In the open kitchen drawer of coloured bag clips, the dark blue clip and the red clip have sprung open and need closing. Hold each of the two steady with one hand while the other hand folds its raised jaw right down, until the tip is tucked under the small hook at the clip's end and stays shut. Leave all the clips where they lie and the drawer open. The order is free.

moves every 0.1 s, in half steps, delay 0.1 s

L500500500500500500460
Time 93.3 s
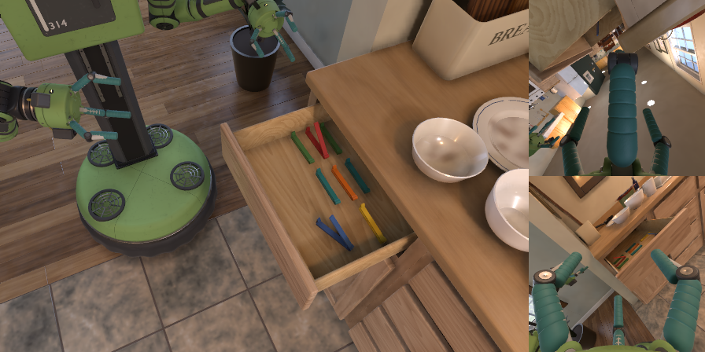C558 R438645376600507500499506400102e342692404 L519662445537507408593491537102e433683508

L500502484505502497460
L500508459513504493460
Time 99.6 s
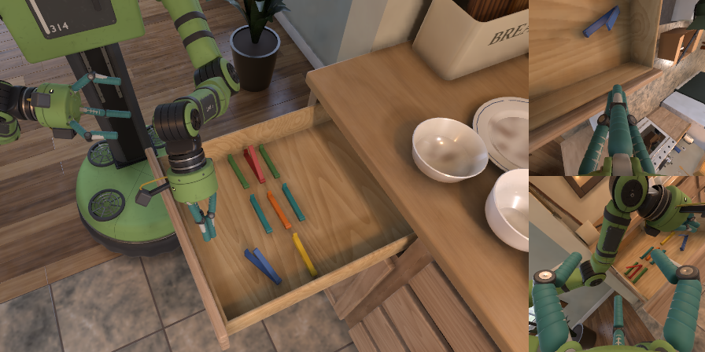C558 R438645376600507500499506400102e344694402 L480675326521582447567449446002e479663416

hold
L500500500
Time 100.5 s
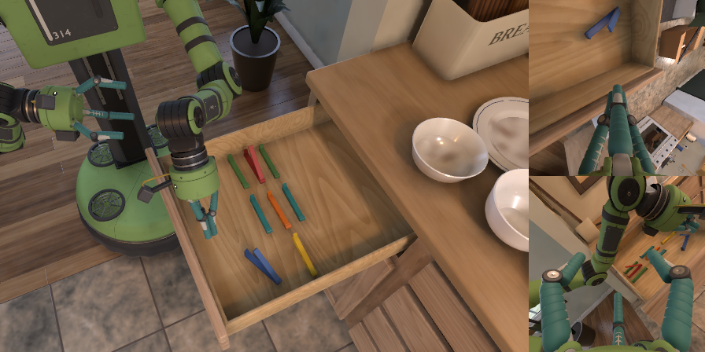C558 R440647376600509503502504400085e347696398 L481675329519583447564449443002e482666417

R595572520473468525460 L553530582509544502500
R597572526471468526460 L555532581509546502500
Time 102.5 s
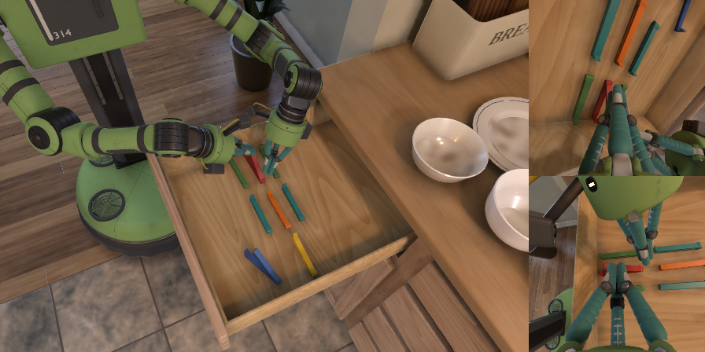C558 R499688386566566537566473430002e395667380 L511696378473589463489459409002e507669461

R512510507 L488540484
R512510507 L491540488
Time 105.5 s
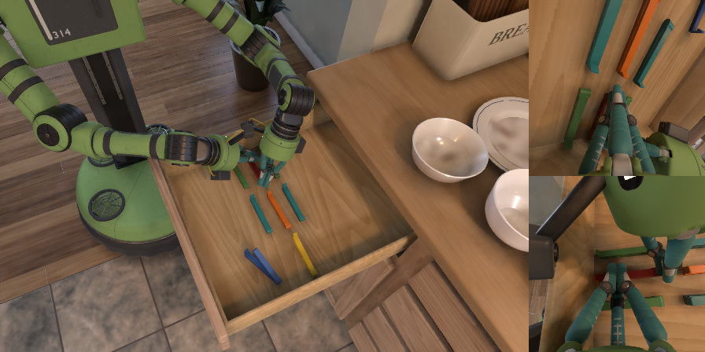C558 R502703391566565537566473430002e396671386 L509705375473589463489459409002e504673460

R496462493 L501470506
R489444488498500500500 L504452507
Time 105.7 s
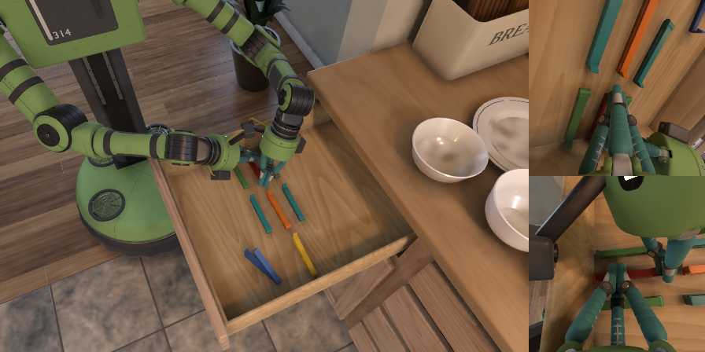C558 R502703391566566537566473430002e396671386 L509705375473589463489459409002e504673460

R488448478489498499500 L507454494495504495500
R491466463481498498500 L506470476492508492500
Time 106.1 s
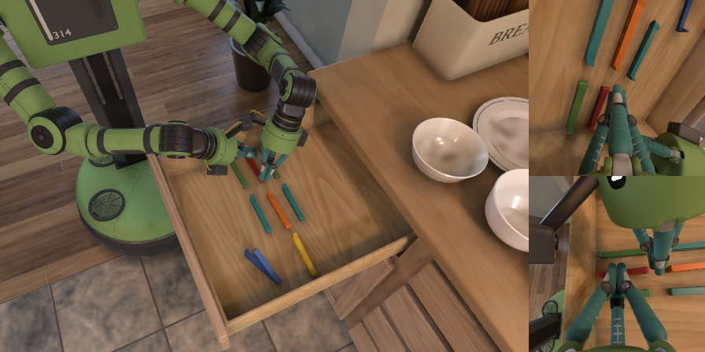C558 R500695388566567534566469432002e395669382 L509698374474589462487458410002e506671459

R499484422456498498500 L510492432485518479500
R498484418454498499500 L511492429482518478500
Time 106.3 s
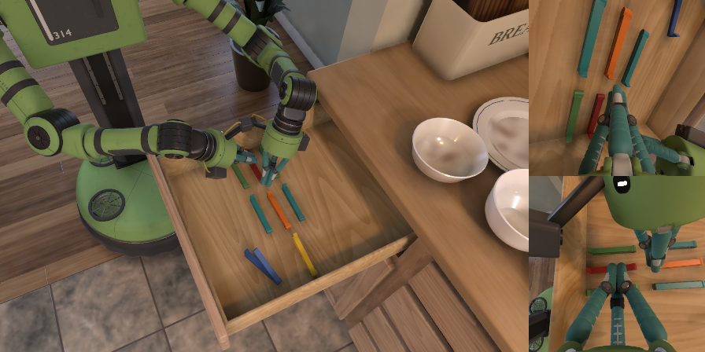C558 R500694382566570527566462435002e395667379 L510698370476589460481455413002e506670456

R498486416454498497500 L511494429482518478500
R500486416454498497500 L513496429482518476500
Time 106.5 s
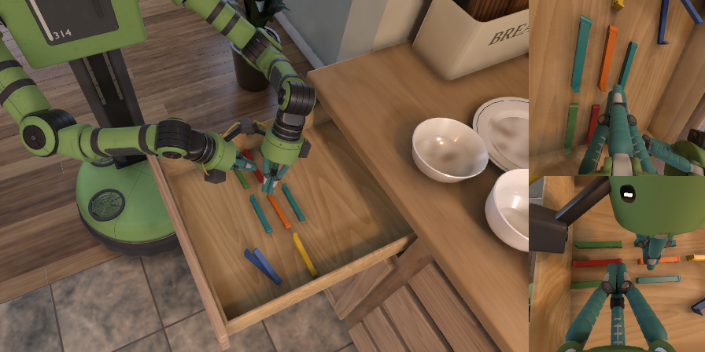C558 R500692376566573519567454441002e394664377 L511697364479588457474453416002e505669452

R500488416454498499500 L515496426482518476500
R500488416454498499500 L515496426484518475500
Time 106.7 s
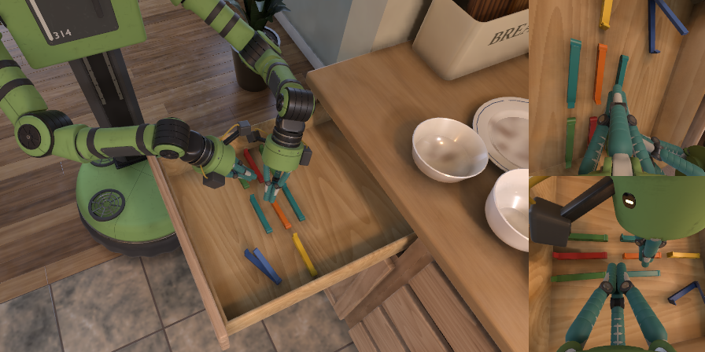C558 R500691369567574509567446448002e394662375 L512696358483587454466451420002e504669449

R501488413454498499500 L512498425484518477500
R501490411455498501500e501480487 L514498424484518477500
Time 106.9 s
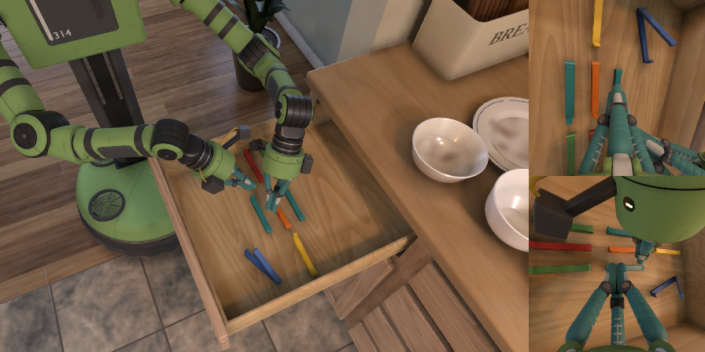C558 R500690362567574500567440456002e394660373 L513696352486586450458449424002e503668445

R503490411453500501500 L514500422482518478500
R503490411453500501500 L516500422482516476500
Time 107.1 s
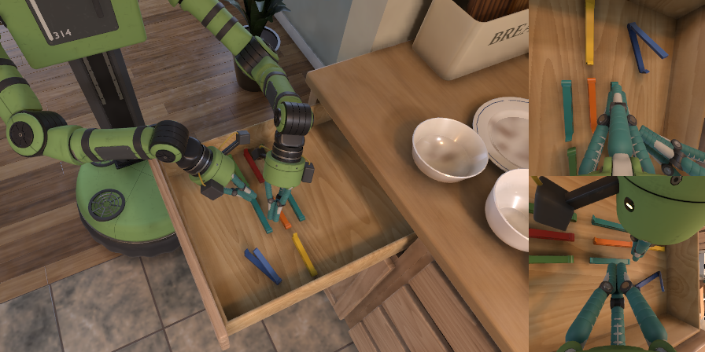C558 R500689355567574491567435465002e393658371 L514696346489584447451449429002e502667440

R505492412453500501500 L516502422482516476500
R505492410453500501500 L515502420482516476500
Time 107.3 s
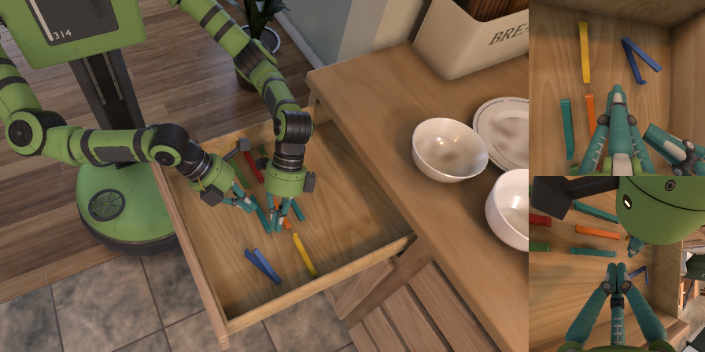C558 R500689347566572481568431474002e394656371 L516696339491582444444449434002e501666436

R504494408455500501500 L517504418484518475500
R507494412455500501500 L515506420484516475500
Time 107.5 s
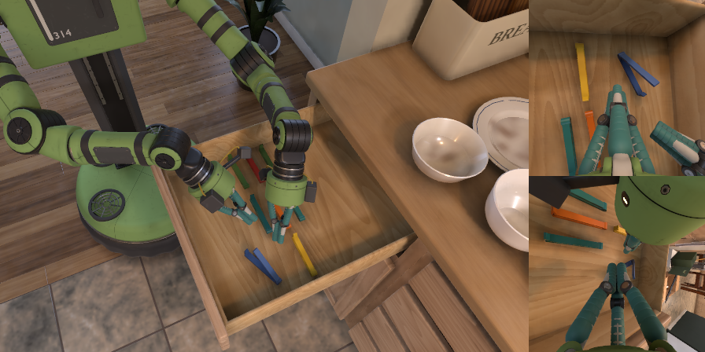C558 R500688340566570472568429483002e394655370 L517696333494580440438450440002e499664432

R506498422461500501500e512476499 L514506431486514479500
R506498441469500501500e513478501 L512504448490510484500
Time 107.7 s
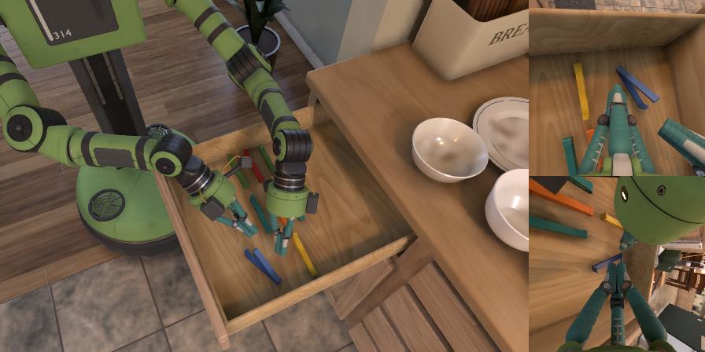C558 R501688332566566463568427492002e395653370 L518697326496577437431452446002e497662427

R504498466 L509502469
R502498485 L504500484497502495500
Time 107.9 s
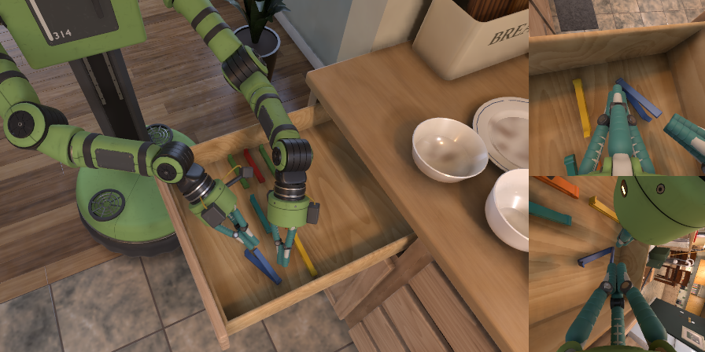C558 R501687326566562457569427500002e396651370 L519697321498575434427454450002e495659423

L501500496498500499500
hold
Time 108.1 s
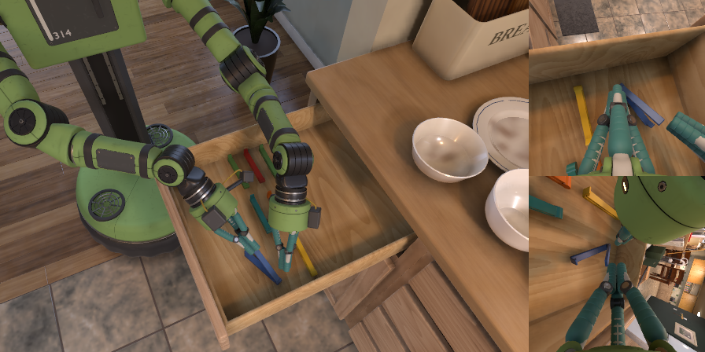C558 R502687325565561455569427502002e397650370 L520697319498575433426455451002e494658422

hold
hold
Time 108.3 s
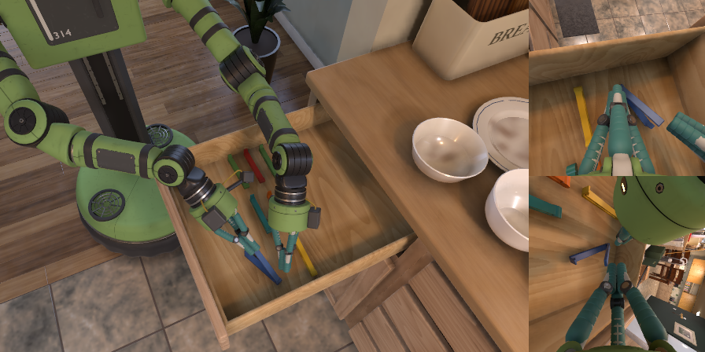C558 R502687324565561455569427502002e397650370 L519697319499574433426455451002e494659422

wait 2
R499500502
hold
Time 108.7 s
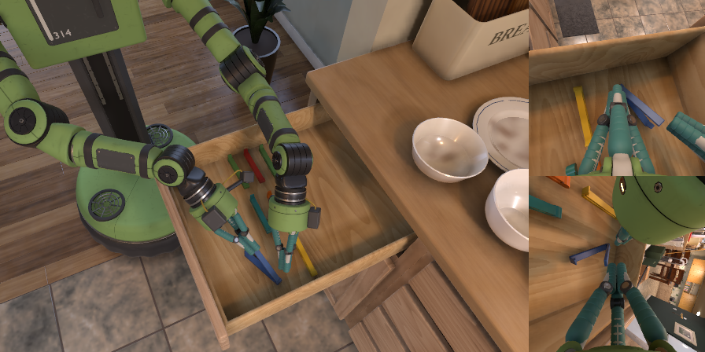C558 R502687325565561455569427502002e397650370 L519697319499574433426454451002e494659422

hold
hold
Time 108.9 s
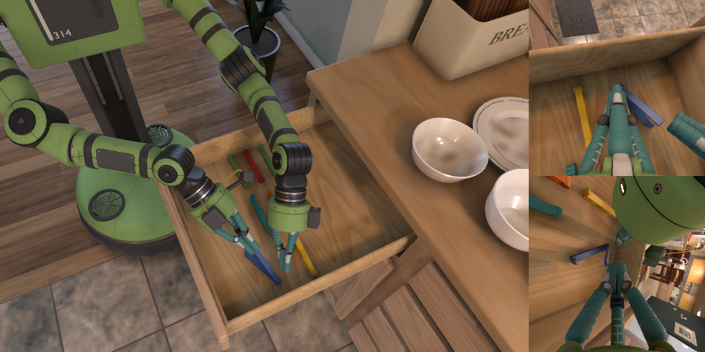C558 R502687325566561455569427502002e397650370 L520697319499574433426454451002e494659422

R503504497 L500510490
R507504494 L501520479
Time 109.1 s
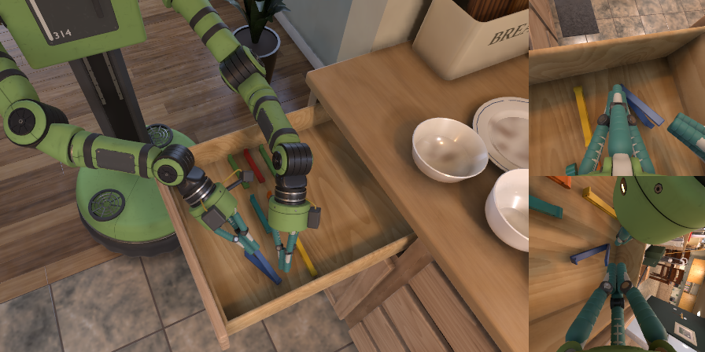C558 R501687325566561455569427502002e397650370 L520697319499574433426454451002e494659422

R511506493e516486508 L501526469
R512506491e519482510 L503528468
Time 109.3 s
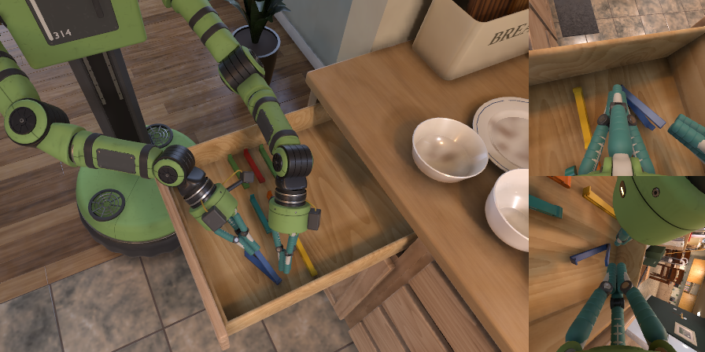C558 R502688325565561455569427502002e398650370 L519698318498574433426454451002e493658420

R513506493e519484512 L500530475
R513504493e522486515 L498530484
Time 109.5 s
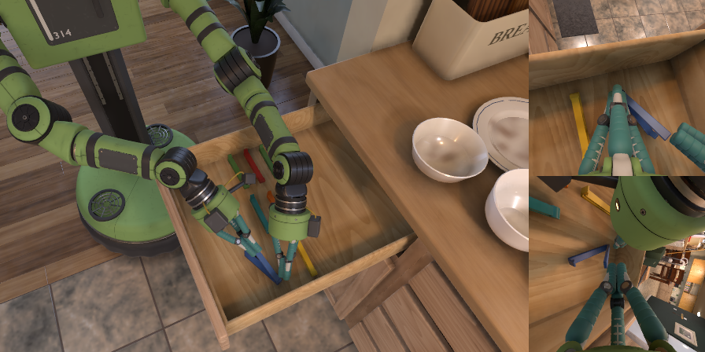C558 R503688324565561455569427502002e399648371 L520701315498574433426454451002e491655416

R513506493 L499524494
R511506493 L500516498
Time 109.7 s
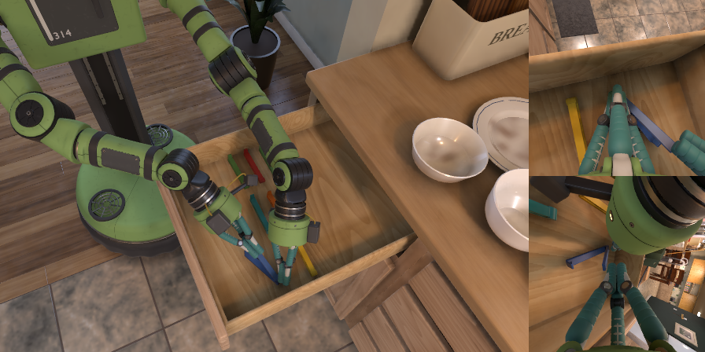C558 R504689323566561455569427502002e401647372 L520703313498574433426454451002e488652413

R509504494 L500508500
L502506500
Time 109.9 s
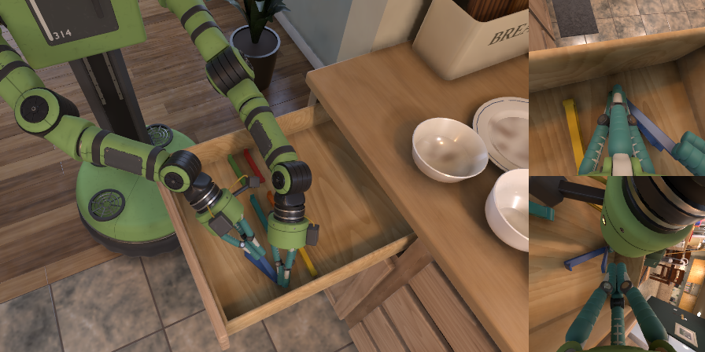C558 R505689323565561455569427502002e403646374 L519705313498574433426454451002e487651412

L500506500
R500500500 L500508500
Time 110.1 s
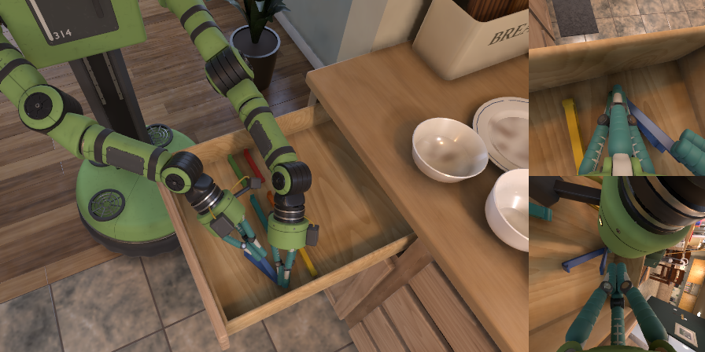C558 R505689322565561455569427502002e404646375 L520705313498574433426454451002e487651411

hold
hold
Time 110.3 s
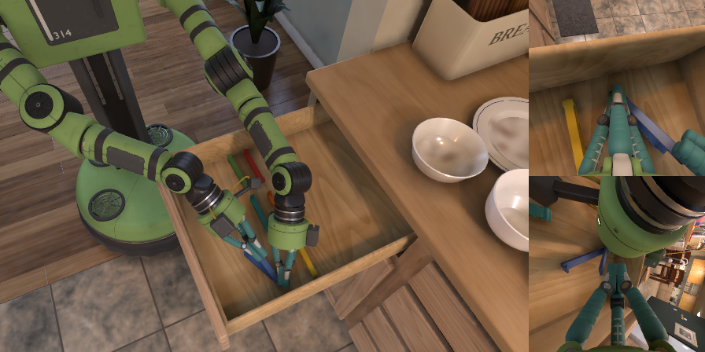C558 R505689322566561455569427502002e404646375 L520706313499574433426454451002e487650411

hold
hold
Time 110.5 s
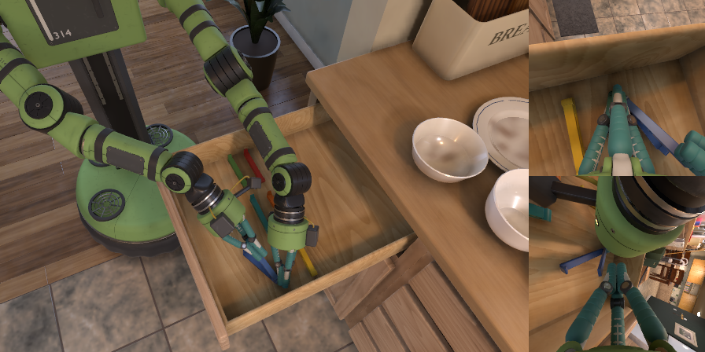C558 R505689322566561455569427502002e404646375 L520707313499574433426454451002e487650411

R499500502 L500490500
R495502503 L500482500
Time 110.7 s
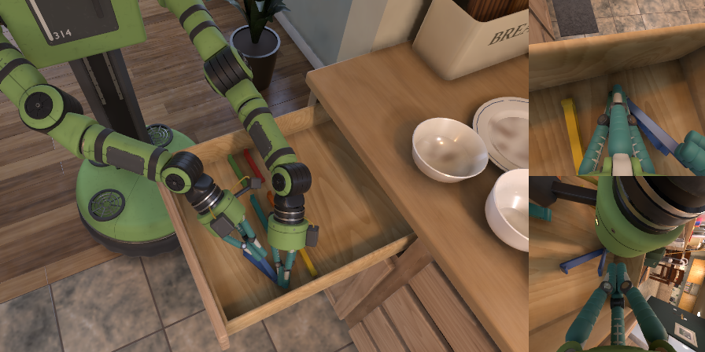C558 R505689322565561455569427502002e404646375 L520706313499574433426454451002e487650411

L499484502
L495492505
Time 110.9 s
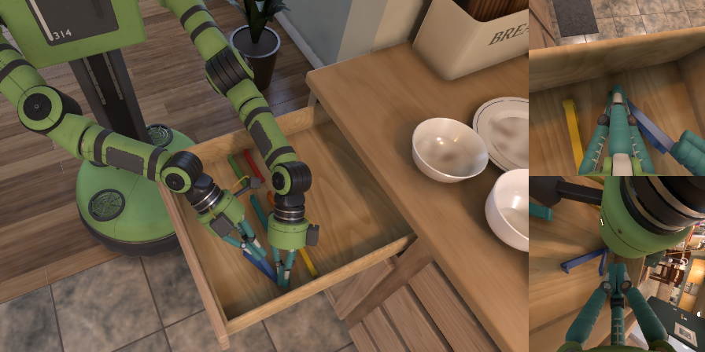C558 R505690323565561455569427502002e404646375 L520705313499574433426454451002e487651412

L495504505
L499508502
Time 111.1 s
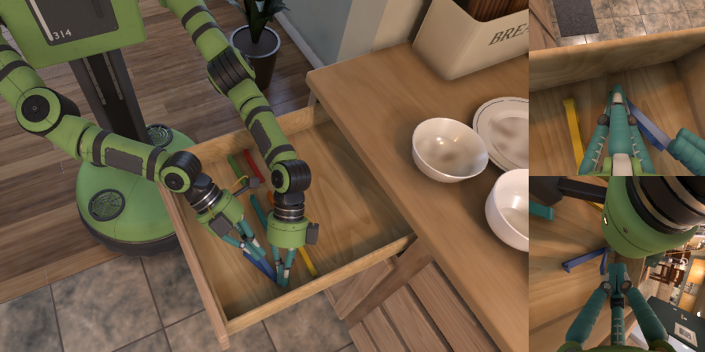C558 R505690323565561455569427502002e403647374 L519704313499574433426454451002e488652413

L500510500
L500506498
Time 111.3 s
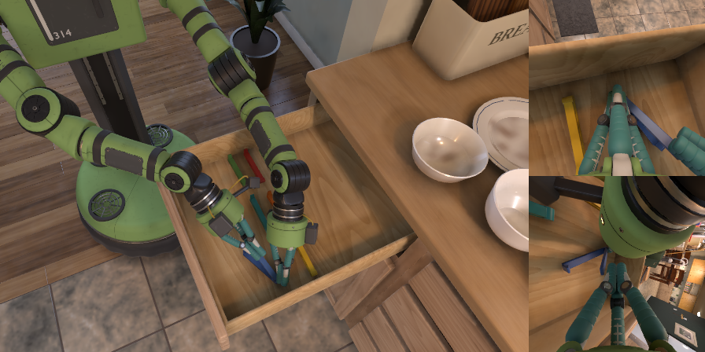C558 R505690323565561455569427502002e403647374 L519705314499574433426454451002e488654414

L500504498
L498506500
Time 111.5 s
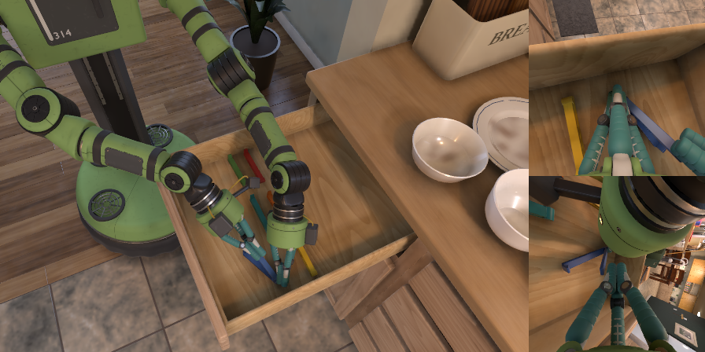C558 R505690323565561455569427502002e403647374 L519705313499574433426454451002e488653413

L500506500
L500508500
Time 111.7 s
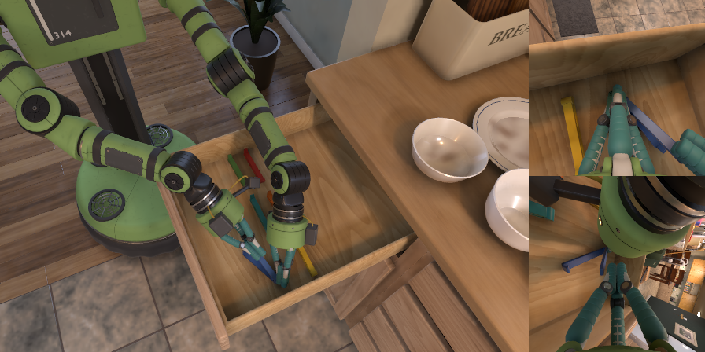C558 R505690323565561455569427502002e403647374 L519706313499574433426454451002e488653413

hold
L500504500
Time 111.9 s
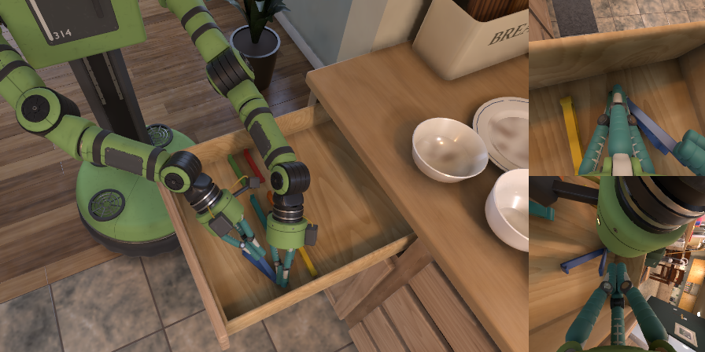C558 R505690323565561455569427502002e403647374 L519706313498574433426454451002e488653413

hold
hold
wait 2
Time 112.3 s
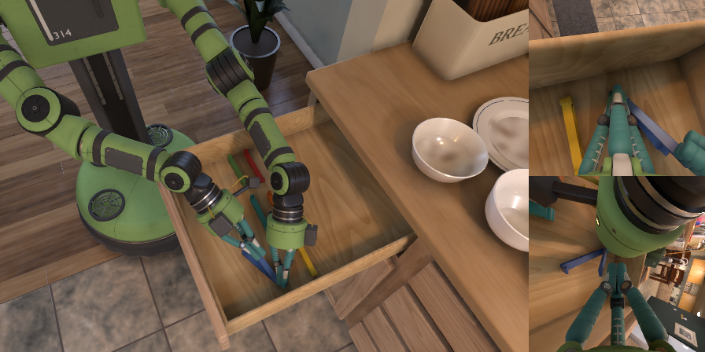C558 R505690323565561455569427502002e403647374 L519707313499574433426454451002e487653413

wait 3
R497500503 L500492500
R495498503 L500484500
L498482500
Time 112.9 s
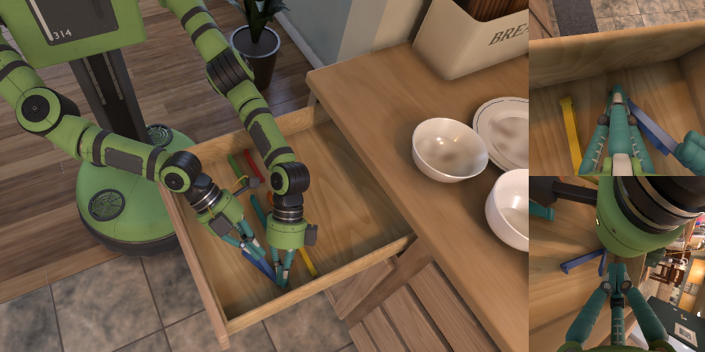C558 R505689323566561455569427502002e403647374 L519706313499574433426454451002e488653413

R496500501 L493490504
L493500504
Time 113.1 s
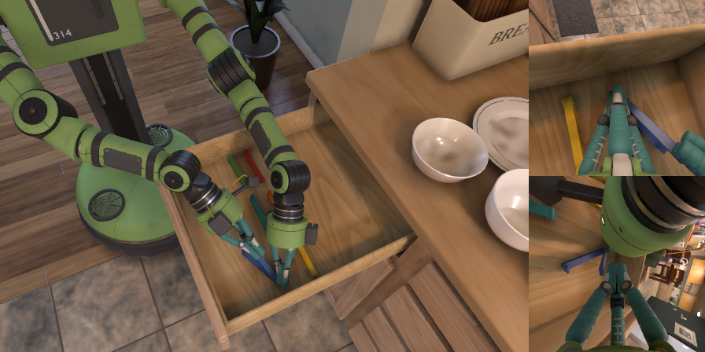C558 R504689323566561455569427502002e402647373 L519705313499574433426454451002e488653414

L497508503
hold
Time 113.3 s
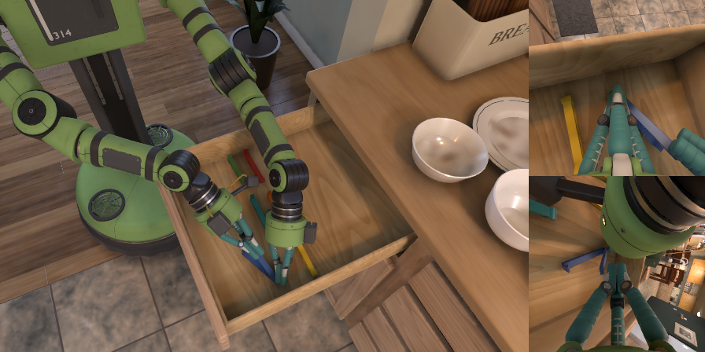C558 R504689323565561455569427502002e401647373 L518704314499574433426454451002e489655415

L500508500
L500506500
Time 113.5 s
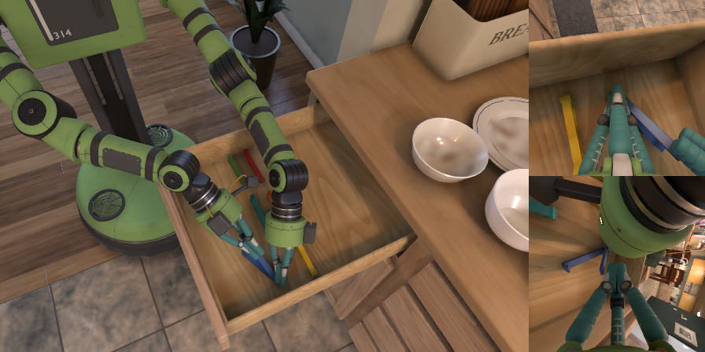C558 R504689323565561455569427502002e401647373 L518705314499574433426454451002e489655415

L500506500
L500506500
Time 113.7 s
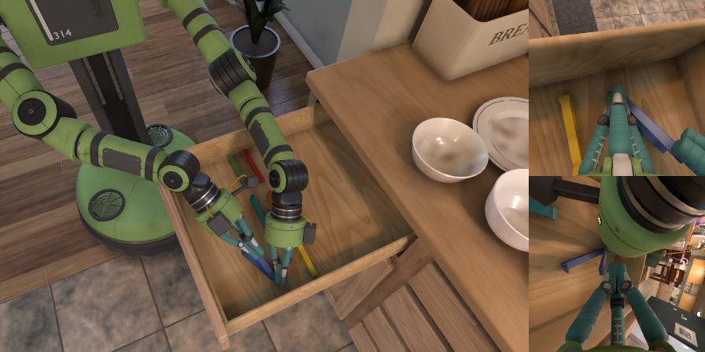C558 R504689323565561455569427502002e401647373 L518706314499574433426454451002e488655415

L500506500
hold
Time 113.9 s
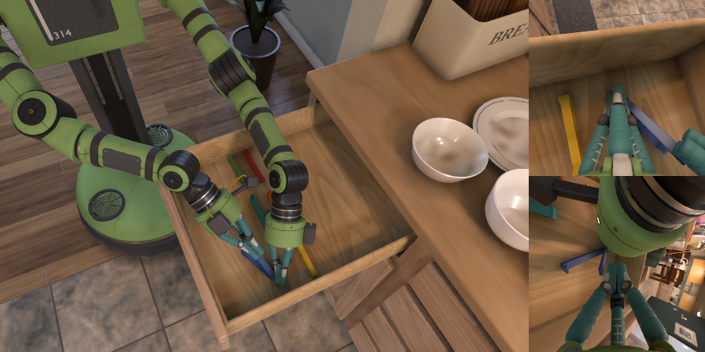C558 R504689323565561455569427502002e401647373 L518706314499574433426454451002e488655415

hold
hold
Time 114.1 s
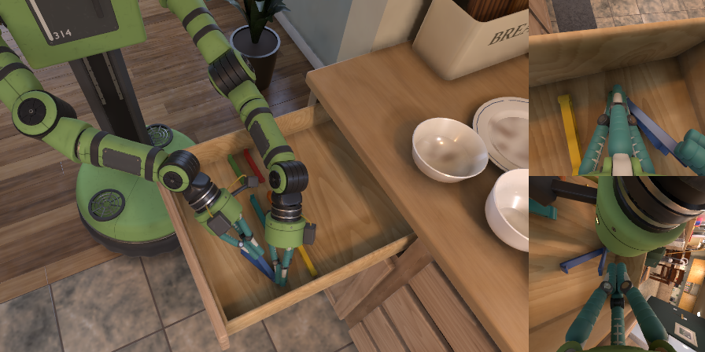C558 R504689323565561455569427502002e401647373 L518706314499574433426454451002e488655415

R499500502 L500492500
R497500505 L500484500
R495500503 L499484502
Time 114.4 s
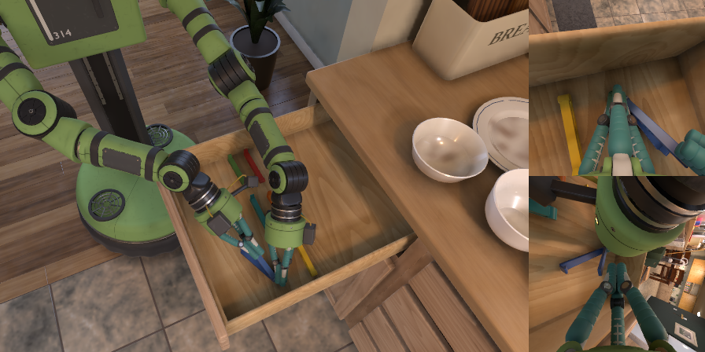C558 R504689323566561455569427502002e401647373 L518706314499574433426454451002e488655415

L495490503
L495502503
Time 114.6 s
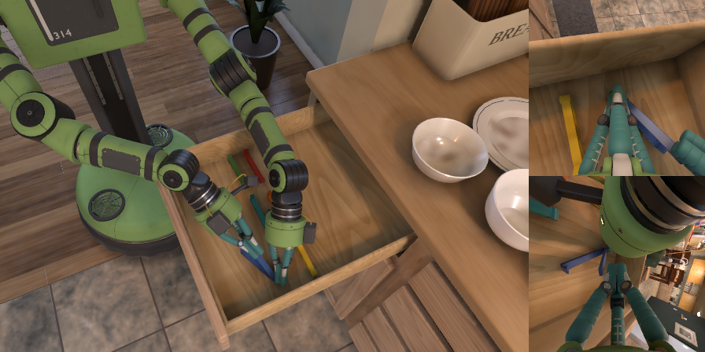C558 R504689324566561455569427502002e400648372 L518705314499574433426454451002e489656415

R500502500 L496506501
L500508500
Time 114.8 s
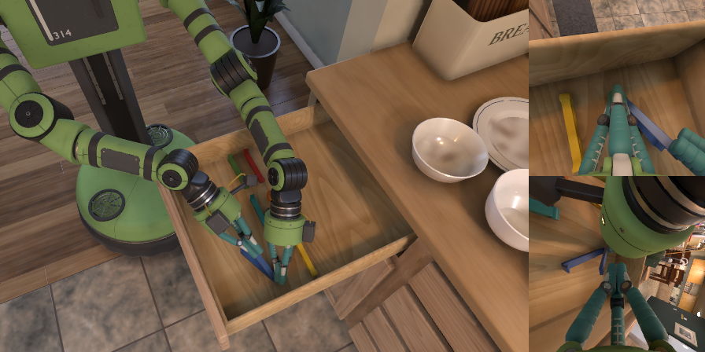C558 R503689324566561455569427502002e400648372 L518705314499574433426454451002e489657416

L500508500
L500506500
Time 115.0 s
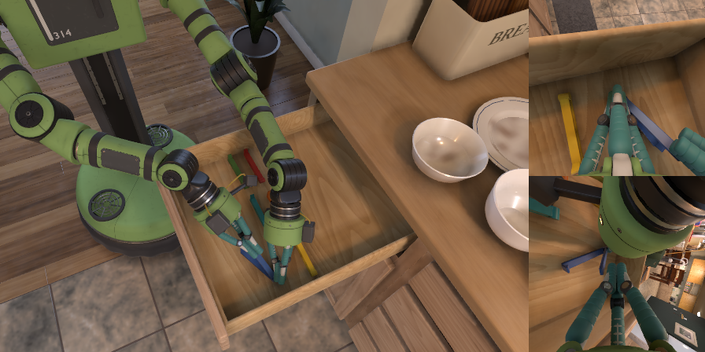C558 R503690324565561455569427502002e400648372 L518705315499574433426454451002e489657416

L500506500
L500506500
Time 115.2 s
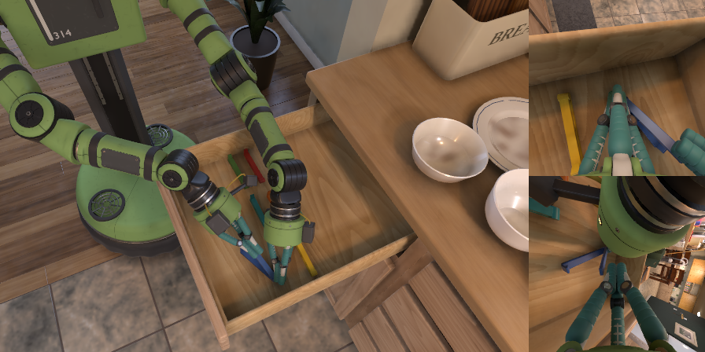C558 R503690324565561455569427502002e400648372 L518706315499574433426454451002e489657416

L500508500
hold
